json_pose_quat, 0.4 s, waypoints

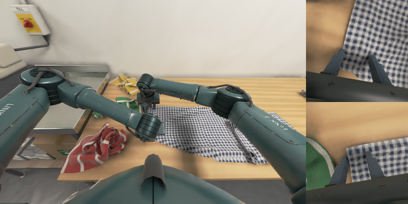R 540 17 837, 25 -7 -96, 1 -100 7, 38. L 385 8 840, 48 -2 -88, 2 -100 3, 53. Base. Head 0 43. Camera 111 0 1282, 73 0 -68, 0 -100 0
{"right": {"position": [0.540, 0.017, 0.837], "rotation": [0.034, 0.991, 0.009, 0.128], "gripper": 0.038}, "left": {"position": [0.385, 0.008, 0.840], "rotation": [0.014, 0.969, 0.012, 0.246], "gripper": 0.053}, "base": [0.000, 0.000, 0.000], "head": [0.001, 0.752]}

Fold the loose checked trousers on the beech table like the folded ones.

{"right": {"position": [0.540, 0.013, 0.833], "rotation": [0.030, 0.992, 0.009, 0.126], "gripper": 0.031}, "left": {"position": [0.386, -0.001, 0.836], "rotation": [0.019, 0.969, 0.014, 0.245], "gripper": 0.043}}
